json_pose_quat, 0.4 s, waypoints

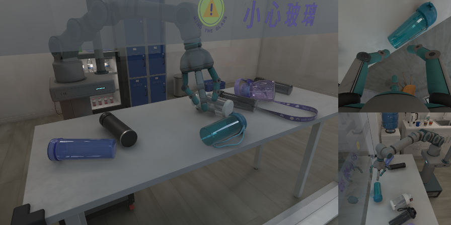R 744 392 177, 21 11 -97, 86 46 24, 93, tips 0 -26 180, 43 25 183, -81 47 179. Camera 1314 -37 434, -82 42 -40, 46 89 -2
{"arm": {"position": [0.744, 0.392, 0.177], "rotation": [0.063, 0.511, 0.851, 0.100], "gripper": 0.093, "thumb": [0.000, -0.026, 0.180], "index": [0.043, 0.025, 0.183], "middle": [-0.081, 0.047, 0.179]}}

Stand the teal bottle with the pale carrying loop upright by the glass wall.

{"arm": {"position": [0.744, 0.393, 0.176], "gripper": 0.085, "thumb": [0.000, -0.021, 0.179], "index": [0.032, 0.019, 0.182], "middle": [-0.085, 0.049, 0.179]}}
